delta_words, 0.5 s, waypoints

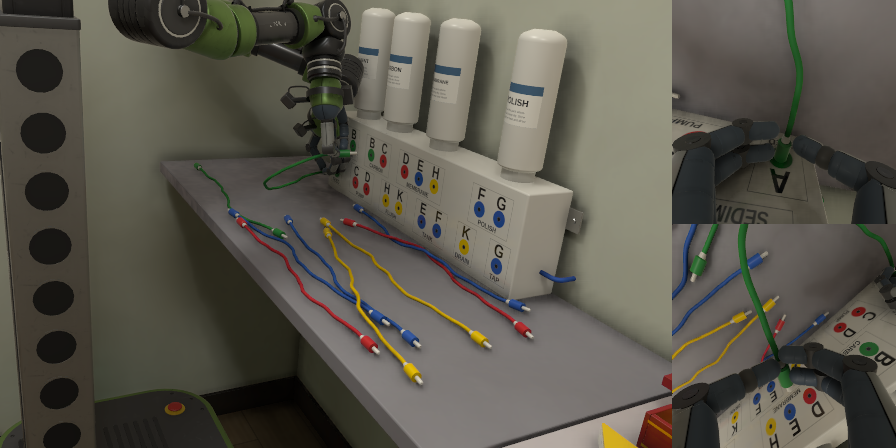R 27 288 1189, 24 94 24, 13 -28 95, 2, tips 0 -12 128, 12 4 131, -12 12 131. L 13 391 1441, 11 99 7, -60 1 80, 13, tips 0 16 128, 12 -13 130, -12 -15 130. Base. Camera 436, 3 34 94, 100 -9 0

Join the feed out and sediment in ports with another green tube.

R left 29 down 11 away 166 tipnear 4 ccw 19 tipleft 3 close 2t500505497i500494496m500494497 L left 112 up 40 away 43 tipnear 15 ccw 18 tipright 13 open 13t500506502i500492500m500495501 B500500500
